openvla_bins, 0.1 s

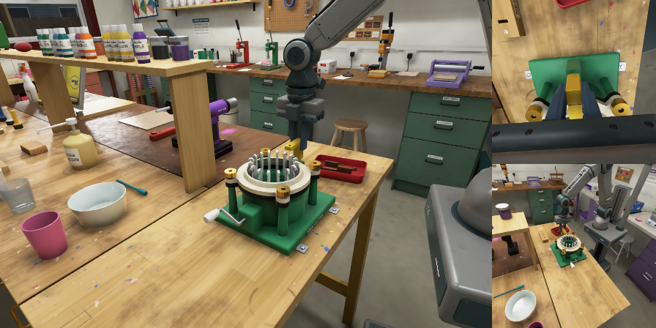R 139 -53 762, 4 89 45, 78 25 -57, 19. Camera 1312, -4 -89 -44

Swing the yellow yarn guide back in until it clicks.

128 132 130 128 128 128 1
